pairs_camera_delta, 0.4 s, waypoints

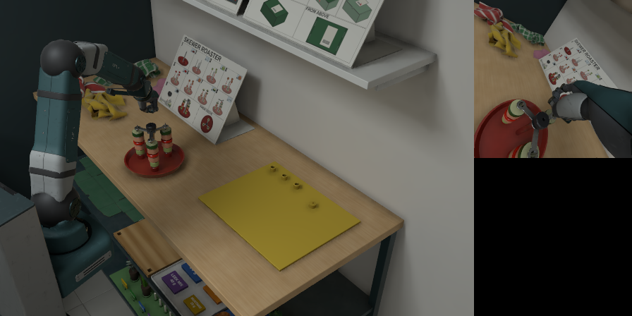R -290 -130 1761, 0 82 57, 29 -55 78, 0, tips 33 79 95, 29 110 121, 5 40 66. Base. Camera 1081, 0 -82 -57

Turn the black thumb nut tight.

position x=+10 y=+20 z=-33 rotation rx=-3.9 ry=+1.2 rz=+2.4 thumb thumb_x=+0 thumb_y=-2 thumb_z=-1 index index_x=+0 index_y=+0 index_z=+0 middle middle_x=+0 middle_y=+0 middle_z=-2 | base forward=+0 left=+0 turn_left=+0.0
